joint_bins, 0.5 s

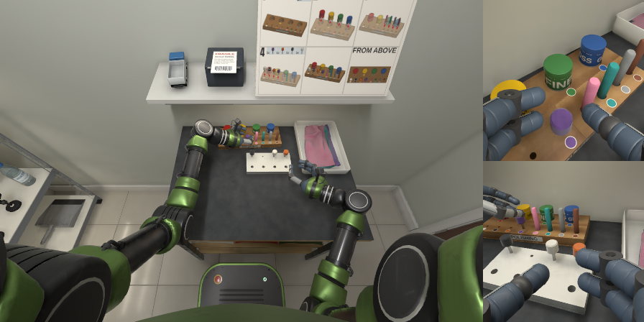R joints 29 -16 117 77 -92 23, 501 -215 125, 89 32 -31, 34 -94 0, 22, tips 0 -21 146, 12 19 147, -12 19 147. L joints -8 22 75 62 -83 33, 695 -25 86, 64 -54 -55, -67 -74 -4, 31, tips 0 24 146, 12 -24 147, -12 -24 147. Torso joints 595. Base. Head 0 57. Camera 103 -1 787, 54 0 -84, 0 -100 0

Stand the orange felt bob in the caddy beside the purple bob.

128 128 128 128 128 128 46 128 128 128 128 128 128 128 128 128 122 125 139 138 104 129 69 128 129 128 128 127 128 128 128 128 128 128 128 128 128 128
